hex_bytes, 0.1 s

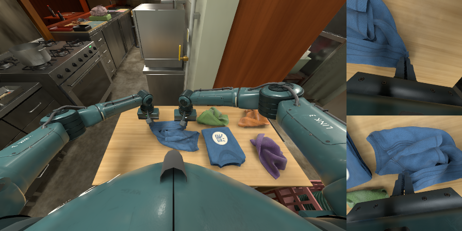R 61 542 392, 0 100 -1, -100 0 0, 4. L -135 567 425, 0 100 -1, -100 0 1, 4. Base. Head 0 49. Camera 1416, 0 75 66, 100 0 0

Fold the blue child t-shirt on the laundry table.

7E882E7B87F18017C3FA38418217BD7FF800849FCD800800800800800
